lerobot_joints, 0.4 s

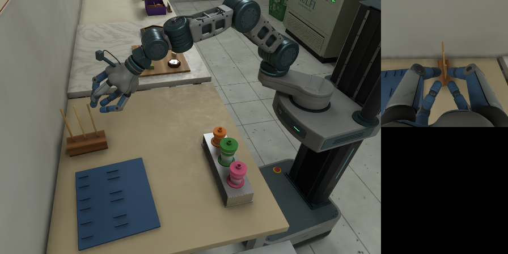R joints 51 -59 42 65 12 27 140, 835 -99 190, 72 -9 -69, -57 -64 -51, 28, tips 0 -24 158, 23 0 157, 0 23 157, -23 0 158. Torso joints 581. Base. Camera 816 672 735, -27 -70 -67, -94 34 2
{"j1.pos": 51.1, "j2.pos": -59.2, "j3.pos": 42.3, "j4.pos": 65.3, "j5.pos": 12.0, "j6.pos": 26.5, "j7.pos": 140.3, "grip.pos": 17, "thumb_x.pos": 0.0, "thumb_y.pos": -23.6, "thumb_z.pos": 157.5, "index_x.pos": 23.2, "index_y.pos": 0.0, "index_z.pos": 157.0, "middle_x.pos": 0.0, "middle_y.pos": 23.4, "middle_z.pos": 157.1, "ring_x.pos": -23.1, "ring_y.pos": 0.0, "ring_z.pos": 157.5, "t1.pos": 580.8, "forward.pos": 0.0, "left.pos": 0.0, "turn_left.pos": 0.0}

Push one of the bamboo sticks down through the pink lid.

{"j1.pos": 51.1, "j2.pos": -59.0, "j3.pos": 42.5, "j4.pos": 65.0, "j5.pos": 12.1, "j6.pos": 26.1, "j7.pos": 140.4, "grip.pos": 18, "thumb_x.pos": 0.0, "thumb_y.pos": -24.1, "thumb_z.pos": 157.3, "index_x.pos": 24.4, "index_y.pos": 0.0, "index_z.pos": 157.4, "middle_x.pos": 0.0, "middle_y.pos": 24.0, "middle_z.pos": 157.5, "ring_x.pos": -23.5, "ring_y.pos": 0.0, "ring_z.pos": 157.7, "t1.pos": 580.9, "forward.pos": 0.1, "left.pos": 0.0, "turn_left.pos": 0.0}
